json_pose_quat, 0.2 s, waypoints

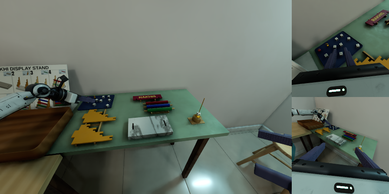R 359 -233 184, 51 80 -33, 84 -55 -4, 128. L 592 505 59, 74 -17 -65, -22 -98 0, 30. Base. Head 14 33. Camera 156 22 431, 81 20 -54, 24 -97 0
{"right": {"position": [0.359, -0.233, 0.184], "rotation": [0.292, -0.723, -0.376, -0.502], "gripper": 0.128}, "left": {"position": [0.592, 0.505, 0.059], "rotation": [0.046, 0.902, -0.101, 0.416], "gripper": 0.030}, "base": [0.000, 0.000, 0.000], "head": [0.244, 0.575]}

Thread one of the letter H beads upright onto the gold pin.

{"left": {"position": [0.596, 0.504, 0.051]}, "head": [0.243, 0.574]}
